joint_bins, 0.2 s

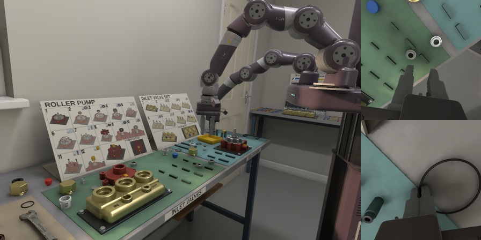R joints 24 80 29 27 0 44 -61, 529 -393 12, 0 0 -100, 61 -79 0, 4. L joints 0 46 20 88 0 26 -74, 486 186 152, 0 0 -100, -96 -28 0, 24. Torso joints 885. Base. Camera 364 1067 378, 26 -95 -20, -96 -27 5

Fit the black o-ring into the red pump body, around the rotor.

128 109 138 138 128 126 128 1 128 128 128 128 128 128 128 66 128 128 128 128
